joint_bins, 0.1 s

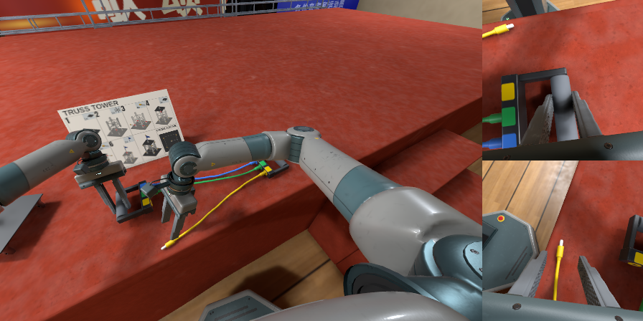R joints 69 15 -83 115 -102 75 -16, 424 116 91, -15 39 -91, 93 37 1, 56. L joints 70 40 -80 77 -85 102 -133, 581 297 41, -44 -7 -90, -17 99 0, 33. Torso joints 676. Base. Camera 133 -23 642, 66 -21 -72, -30 -95 0

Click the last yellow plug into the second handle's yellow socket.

128 128 128 128 128 128 128 112 128 128 128 128 128 128 128 1 128 128 128 128
